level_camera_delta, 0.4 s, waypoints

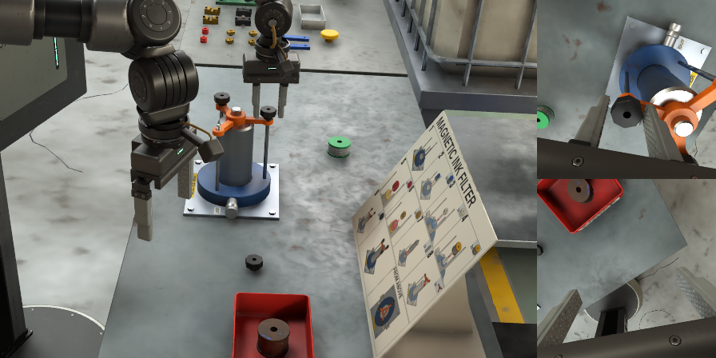R -116 663 967, 0 100 0, -38 0 -92, 110. L 39 749 1467, 0 100 0, -100 0 -8, 40. Base. Camera 947, 3 53 85, 100 -5 0

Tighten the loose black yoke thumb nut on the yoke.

R500500500 L500500500500469500460 B500500500
